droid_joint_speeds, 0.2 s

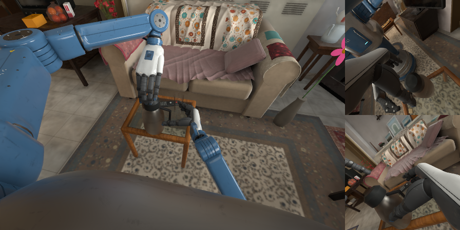R joints 1 12 -37 122 -5 -41 94, 616 119 192, 33 89 -31, 94 -35 0, 136, tips 21 -16 175, 30 149 177, 6 149 178, -18 150 173, -40 147 146. L joints 91 40 -89 90 120 -115 -125, 636 247 323, 1 0 -100, 100 -3 1, 136, tips 21 15 175, 30 -149 177, 6 -149 178, -18 -150 173, -40 -147 146. Torso joints 100. Camera 131 18 765, 63 14 -76, 22 -98 0

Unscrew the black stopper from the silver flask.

[0.00, 0.00, 0.00, 0.00, 0.00, 0.00, -0.01, 0.00, 0.000, 0.000, 0.000, 0.000, 0.000, 0.000, 0.000, 0.000, 0.000, 0.000, 0.000, 0.000, 0.000, 0.000, 0.000, 0.00, 0.01, -0.09, -0.01, -0.02, 0.07, -0.06, 0.00, 0.000, -0.017, 0.005, 0.000, 0.017, 0.005, 0.000, 0.020, 0.000, 0.000, 0.023, 0.000, 0.000, 0.015, 0.007, 0.001]
